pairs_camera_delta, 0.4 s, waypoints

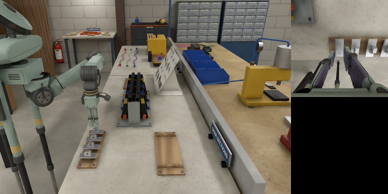R -246 119 1082, 1 91 41, 1 41 -91, 25. Base. Camera 643, -1 -91 -41

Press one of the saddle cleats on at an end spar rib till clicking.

position x=+1 y=+37 z=+16 rotation rx=-0.3 ry=-0.3 rz=-0.5 | base forward=+0 left=+0 turn_left=+0.0
